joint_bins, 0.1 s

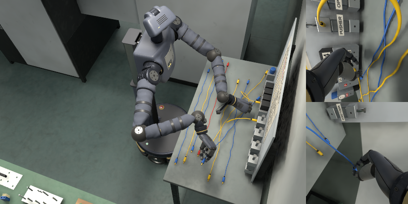R joints 44 79 -45 118 24 -92 25, 477 -533 224, -13 -74 -66, 99 -17 0, 1, tips 15 35 124, 16 59 126, 6 45 64, -10 43 57, -22 41 52. L joints 62 -5 -85 65 5 -83 33, 635 -40 53, 33 63 -71, -88 47 0, 10, tips 15 -29 124, 15 -65 125, 6 -43 74, -10 -40 66, -21 -39 60. Torso joints 745. Base. Camera 582 -1163 1689, -27 50 -82, 94 34 -11

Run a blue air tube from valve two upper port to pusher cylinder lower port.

135 124 125 118 127 136 118 0 128 129 128 128 127 128 128 128 128 128 128 128 128 128 128 128 125 128 124 128 128 129 29 128 128 128 128 128 128 128 128 128 128 128 128 128 128 128 128 128 128 128
